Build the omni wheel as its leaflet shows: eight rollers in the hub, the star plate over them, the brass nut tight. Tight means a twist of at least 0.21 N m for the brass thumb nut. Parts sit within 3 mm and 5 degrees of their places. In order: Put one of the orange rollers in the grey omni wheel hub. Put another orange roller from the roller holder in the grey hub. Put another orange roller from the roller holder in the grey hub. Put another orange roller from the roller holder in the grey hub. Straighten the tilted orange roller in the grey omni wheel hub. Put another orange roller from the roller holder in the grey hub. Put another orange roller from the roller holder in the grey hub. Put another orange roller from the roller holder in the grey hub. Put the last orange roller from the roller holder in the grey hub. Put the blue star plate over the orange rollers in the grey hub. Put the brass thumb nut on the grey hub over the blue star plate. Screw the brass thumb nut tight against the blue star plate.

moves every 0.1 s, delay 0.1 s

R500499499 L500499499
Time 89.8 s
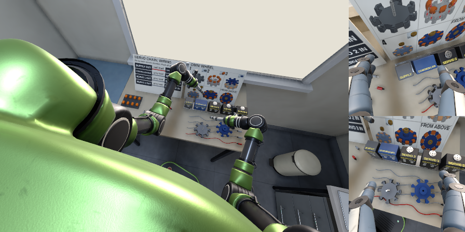C564 R579687338494579560599499510126t500425646i512574647m488574647e563649228 L535687395526591532583497444126t500575645i512426647m488426647e475642307

B504502500
B514508500
B526515500
B533519500
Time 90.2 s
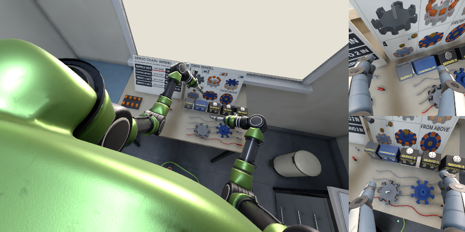C564 R580686339494579561599499510126t500425646i512574647m488574647e563649230 L535686397526591533583497444126t500575645i512426647m488426647e475642308

B531517500
B520511500
hold
hold
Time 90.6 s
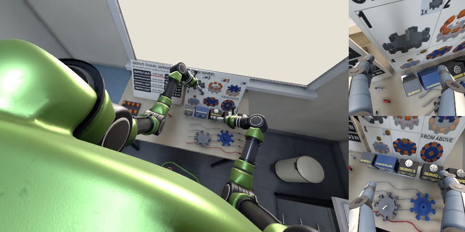C565 R579688336494580559599500510126t500425646i512574647m488574647e563649223 L535689393526591531583496444126t500575645i512426647m488426647e475641302

hold
hold
hold
hold
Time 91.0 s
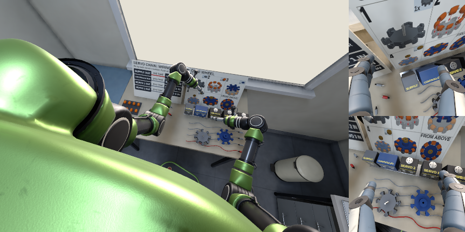C564 R580686339494579561599499510126t500425646i512574647m488574647e563650231 L535686397526591533583497444126t500575645i512426647m488426647e475642309

hold
hold
hold
hold
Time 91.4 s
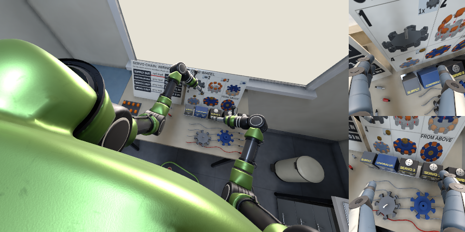C564 R579687337494580560599499510126t500425646i512574647m488574647e562649227 L535687395526591532583497444126t500575645i512426647m488426647e475642305

hold
hold
hold
R509499501502501498500t500504500i500496500m500496500 L490502497501500501500t500496500i500504500m500504500
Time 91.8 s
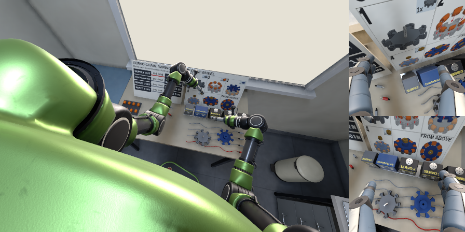C564 R580687338494579560599499510126t500425646i512574647m488574647e563649229 L535687396526591532583497444126t500575645i512426647m488426647e475642307

R520497500505502496500t500512500i500488500m500488500 L478503492503499501500t500488500i500512500m500512500
R536495499509504492500 L459506486506499502500t500488500i500512500m500512500
R550493499512505490500t500511499i500490499m500490499 L445509482509499503500t500489500i500511500m500511500
R562493501515507487500t500511499i500490499m500490499 L433512479510499504500t500489500i500511500m500511500
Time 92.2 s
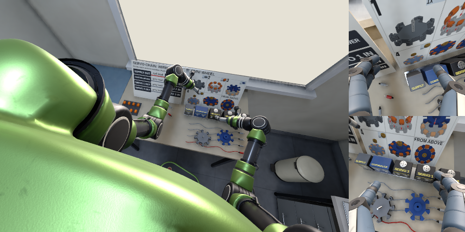C564 R589686338501575566599492507107t500437646i512561647m488561647e563649227 L525689392524590537583501444106t500563646i512439647m488439647e470645299

R568493502516508486500t500511500i500489500m500489500 L425515478511498504500t500489500i500511500m500511500
R567493503516508486500t500512500i500488500m500488500 L422516477512498504500t500489500i500511500m500511500
R562494503515507487500t500513500i500487500m500487500 L420516476512497504500t500489500i500511500m500511500
R549494502512506489500t500512500i500488500m500488500 L420515476512497505500t500489500i500511500m500511500
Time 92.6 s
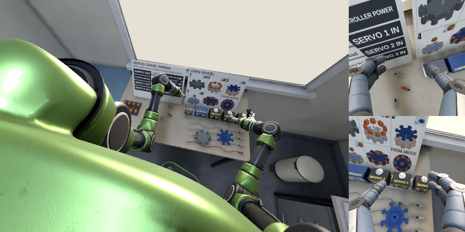C564 R608684340515563576598480497083t500449645i512550647m488550647e565649227 L504693387520586547584510446084t500551646i512450647m488450647e464649288

R535496500509504492500t500512500i500488500m500488500 L419515475512497505500t500489500i500511500m500511500
R520497499505503495500t500512500i500488500m500488500 L420516476512498505500t500489500i500512500m500512500
Rt500511500i500488500m500488500 L419516475512498505500t500489500i500512500m500512500
Rt500504500i500497500m500497500 L420516476512498505500t500488500i500512500m500512500
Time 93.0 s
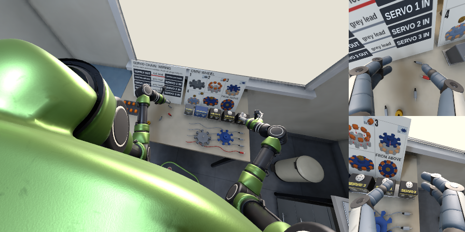C564 R620682341524553581595472491051t500466645i512534647m488534647e568649227 L475698379514579560584522451054t500536646i512465647m488465647e460651269

Rt500502500i500498500m500498500 L419516476512497505500t500488500i500512500m500512500
Rt500502500i500498500m500498500 L420516476512497505500t500498499i500502499m500502499
Rt500507499i500495499m500495499 L419516476512497505500t500494498i500505499m500505499
R500499499t500502500i500499500m500499500 L419516476512497505500t500497500i500502500m500502500
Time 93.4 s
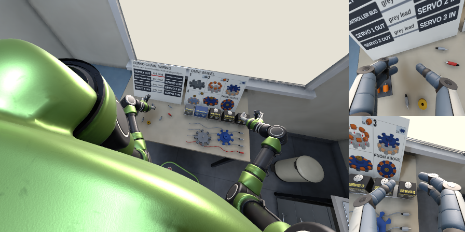C564 R620682341524553581595471490046t500468646i512531647m488531647e568649227 L452703373510571569584531456037t500528646i512473647m488473647e462651262

Rt500505499i500496499m500496499 L421518478511497505500t500494499i500504499m500504499
Rt500498500i500500501m500500501 L432524486510498505500t500493499i500506499m500506499
L446529497508498504500t500500501i500501500m500501500
L467530507t500498500i500502500m500502500
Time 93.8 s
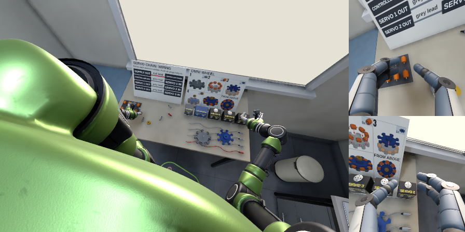C564 R620682341524553581595471490041t500471645i512529647m488529647e568649228 L426710367505562579583541463025t500521644i512478646m488478646e463651265

L484525511t500501501i500501501m500501501
L495516509t500497499i500501500m500501500
Lt500500501i500501501m500501501
Lt500501500
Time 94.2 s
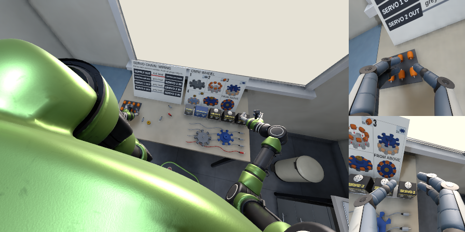C564 R620682341524553581595471490043t500470645i512529647m488529647e568649227 L423717370503560580583542464025t500521645i512479646m488479646e460651269

hold
hold
hold
hold
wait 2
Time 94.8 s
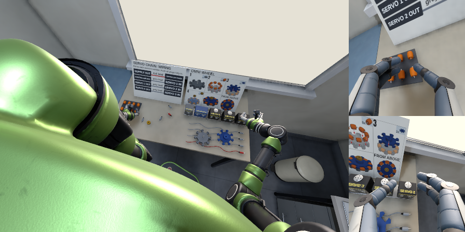C564 R620682341524553581595471490043t500470645i512529647m488529647e568649227 L423717370503561580583542464026t500522645i512479647m488479647e460651269

R500499498
hold
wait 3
R499504499e500505500 L499504499e501505499
R499512499e500513500 L499511499e501513499
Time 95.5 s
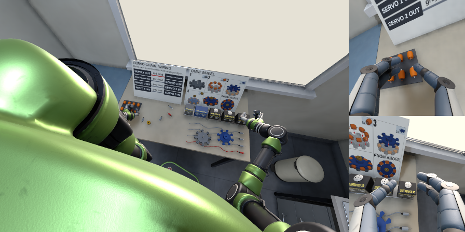C564 R620682341524553581595471490043t500470645i512529647m488529647e568649227 L422717370503561580583542464026t500522645i512479647m488479647e460651269

R499520499e500520500 L500519499e501521499
R500522499e500523501 L500521499e501523499
R500516499e501518501 L500517499e501518499
L500509499
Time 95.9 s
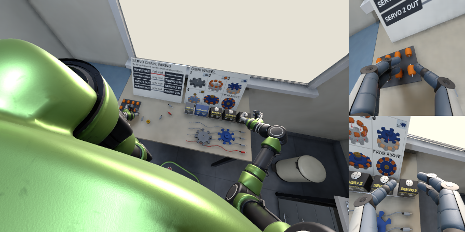C564 R620682341524553581595471490043t500470645i512529647m488529647e568649227 L422717370503561580583543464026t500522645i512479647m488479647e460651269

R500502499
hold
hold
R500500499 L500510503501500501500
L501518506
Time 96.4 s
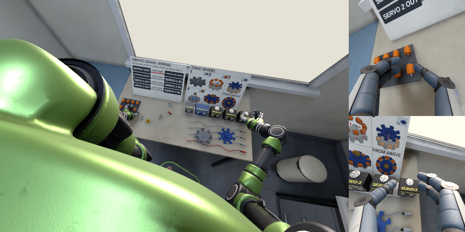C564 R620682341524553581595471490043t500470645i512529647m488529647e568649227 L422717370503561580583543464026t500522645i512479647m488479647e460651269

L501522506
L500518504
L500511502
hold
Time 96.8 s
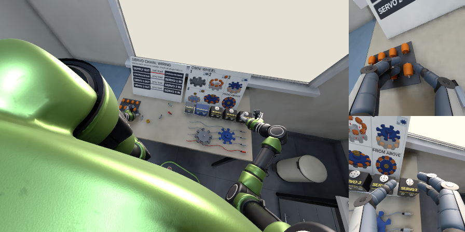C564 R620682341524553581595471490043t500470645i512529647m488529647e568649227 L423723372503560580583544465026t500522645i512479647m488479647e458651271

hold
hold
Lt500501501
L500500499500501500500
hold
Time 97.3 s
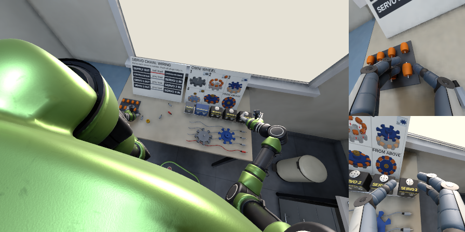C564 R620682341524553581595471490043t500470645i512529647m488529647e568649227 L423724373503560580583543465025t500521645i512479647m488479647e457651272

hold
Lt500502501
Lt500496501i500506500m500506500
hold
Lt500495500i500506500m500506500
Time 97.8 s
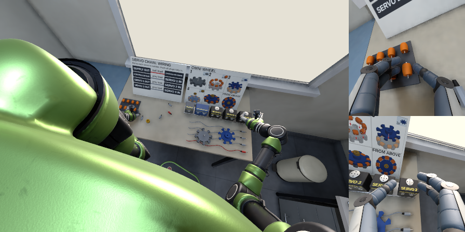C564 R620682341524553581595471490043t500470645i512529647m488529647e568649228 L423724372503560580583543464023t500520646i512480647m488480647e457651272

Lt500498499i500502499m500502499
Lt500495498i500503498m500504498
Lt500494498i500504498m500505498
hold
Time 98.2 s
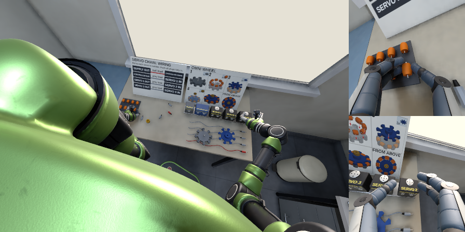C564 R620682341524553581595471490043t500470645i512529647m488529647e568649227 L423724372503560580583543464014t500517645i512486646m488484647e457651272

hold
Lm500507498
Li500501500
hold
Li500501500
Lt500495499i500501500m500508498
Lt500495498
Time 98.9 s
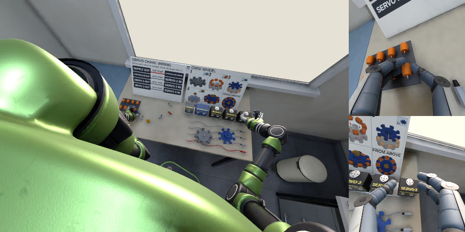C564 R620682341524553581595471490043t500470645i512529647m488529647e568649227 L423724372503560580583544464011t500515645i512490645m488484647e457651272

L500496499t500494498i500501500m500508497
L501491498i500502500m500509497
L505481497499501499500t500494498
L510468495498503498500
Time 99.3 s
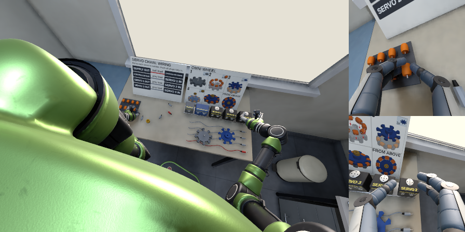C564 R620682341524553581595471490043t500470645i512529647m488529647e568649227 L423722372503560580583543464010t500514645i512491645m488484647e458651271

L525462491497507497500m500510497
L544464485495511496500
L562475479493515494500t500493497i500501499m500511496
L574486475491517493500t500492497
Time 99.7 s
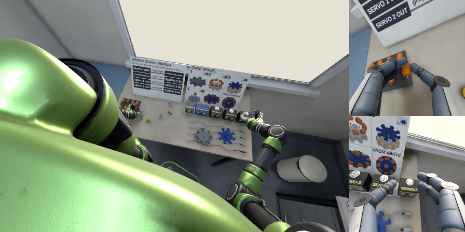C564 R620682341524553581595471490043t500470645i512529647m488529647e568649227 L432712369511563577581539456009t500514645i512492645m488484647e461651268

L579494474491518493500i500502499
L581498473491518493500m500512496
L581499473491518493500
L581499473491518492500
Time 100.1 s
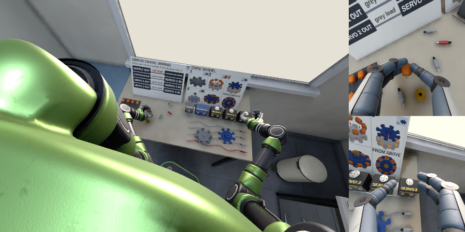C564 R620682341524553581595471490043t500470645i512529647m488529647e568649227 L457710361530569566573528438008t500514645i512493644m488484647e465651260

L581500473491518492500
L581500473491518492500
L581500473491518492500
L582500473491518492500
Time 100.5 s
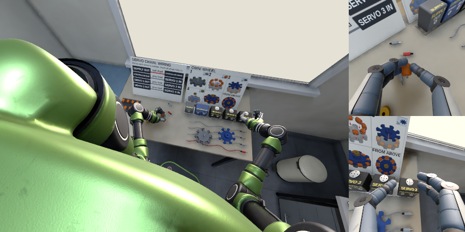C564 R620682341524553581595471490043t500470645i512529647m488529647e568649227 L484710353546572552561516423008t500514645i512494644m488484647e463650255

L582500474491518492500
L582500474491518492500
L582500474491518492500
L582500474491518492500
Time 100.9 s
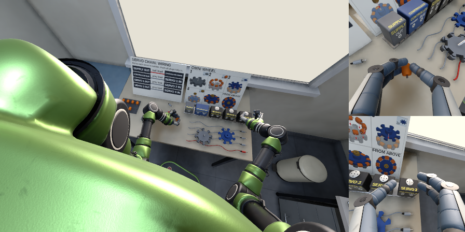C564 R620682341524553581595471490043t500470645i512529647m488529647e568649227 L510710344560572534546504411008t500514645i512494644m488484647e459650256

L582501474490518492500
L582502474490518492500
L574509476491517493500t500494498m500512495
L558519481493514494500
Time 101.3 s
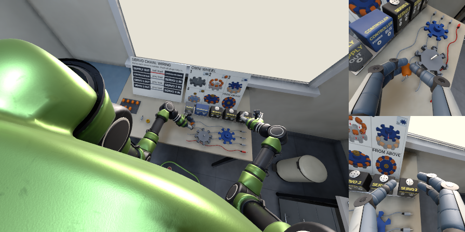C564 R620682341524553581595471490043t500470645i512529647m488529647e568649227 L536711336570570514528491404008t500514645i512494644m488484647e459651266

L538525487495510495500
L521523493
L509516497
hold
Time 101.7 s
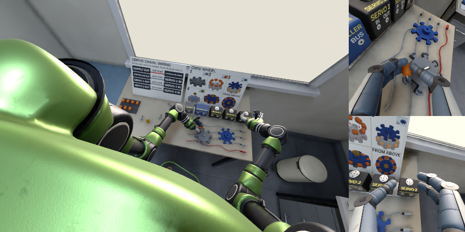C564 R620682340524553581595471490043t500470645i512529647m488529647e567649227 L549718331574567502517484403008t500514645i512494644m488484647e465651278

hold
L500500500
hold
hold
hold
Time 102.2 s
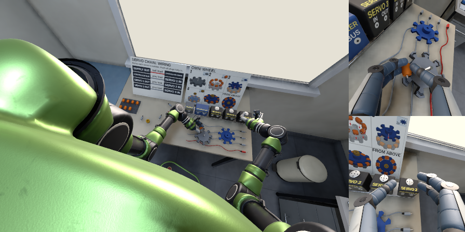C564 R620682341524553581595471490043t500470645i512529647m488529647e567649227 L549719331575567502517484403008t500514645i512494644m488484647e465651278

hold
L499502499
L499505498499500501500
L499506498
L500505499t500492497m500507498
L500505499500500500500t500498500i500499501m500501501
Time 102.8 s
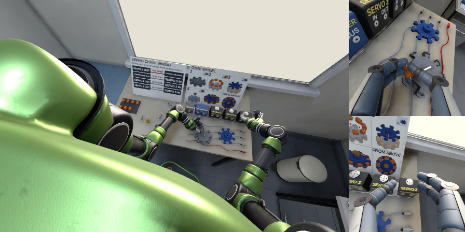C564 R620682341524553581595471490043t500470645i512529647m488529647e568649227 L549720331574567502517484403000t500509643i512494644m488492644e466650279

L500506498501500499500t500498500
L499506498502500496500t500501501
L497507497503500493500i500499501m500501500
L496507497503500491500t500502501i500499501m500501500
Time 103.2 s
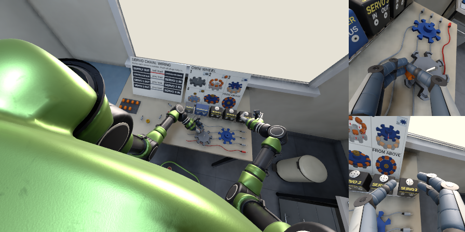C564 R620682341524553581595471490043t500470645i512529647m488529647e567649227 L550722331575566502517485403000t500507643i512493645m488491645e466650280

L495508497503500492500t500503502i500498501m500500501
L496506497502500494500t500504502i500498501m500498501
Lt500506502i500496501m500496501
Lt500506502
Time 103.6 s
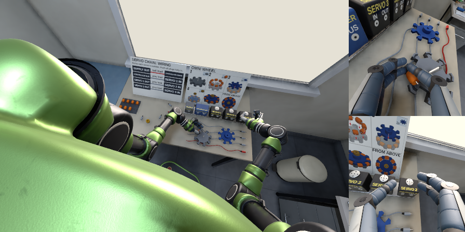C564 R620682341524553581595471490043t500470645i512529647m488529647e568649227 L549723331581558504515486402001t500509644i512491646m488491646e466650280

Lt500506502
Lt500506502i500499500m500499500
Lt500506502
L499499499500500500500t500506502
Lt500506502
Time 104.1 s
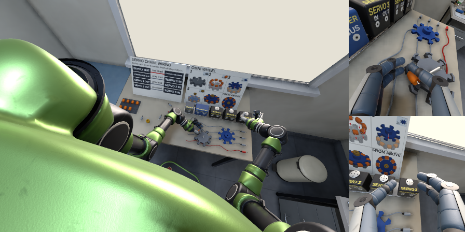C564 R620682341524553581595471490043t500470645i512529647m488529647e568649227 L549723331581558505515486402007t500512645i512488647m488488647e466650280

hold
L500500499t500504501
hold
L499497499t500508500i500494500m500494500
L498487499501499500500t500511499i500491500m500491500
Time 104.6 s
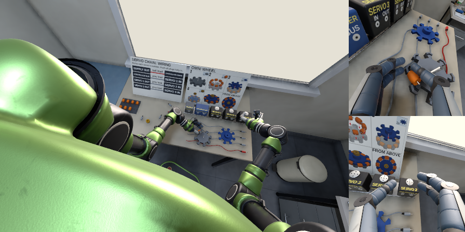C564 R620682341524553581595471490043t500470645i512529647m488529647e567649227 L549723331581558505515486402012t500517647i512488647m488488647e466650280

L493476501501497501500t500508499m500492500
L481465505502494503500t500501499
L465463509503491505500t500497500
L447473513505488506500
